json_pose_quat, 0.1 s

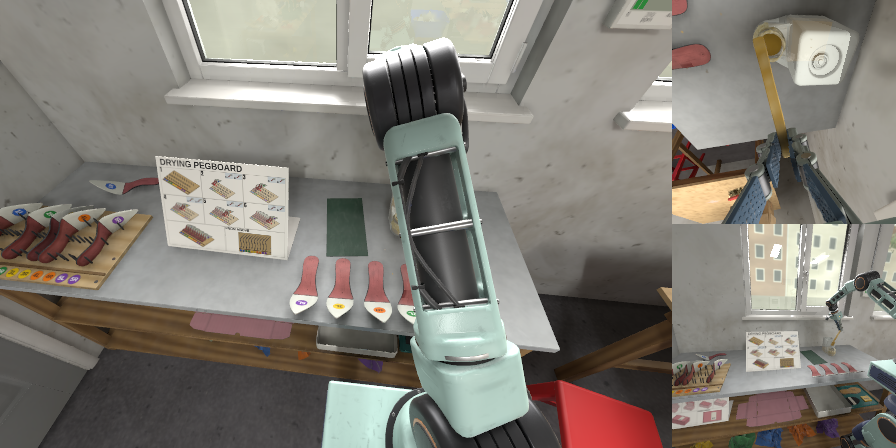R 649 -71 272, 8 -53 -84, 99 15 0, 13. Base. Head 6 49. Camera -2 143 762, 66 7 -75, 10 -99 0
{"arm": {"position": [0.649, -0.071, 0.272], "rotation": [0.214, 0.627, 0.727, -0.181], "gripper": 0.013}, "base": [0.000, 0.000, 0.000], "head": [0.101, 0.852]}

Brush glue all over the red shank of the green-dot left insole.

{"arm": {"position": [0.655, -0.065, 0.271], "rotation": [0.271, 0.611, 0.708, -0.229], "gripper": 0.009}, "head": [0.098, 0.850]}
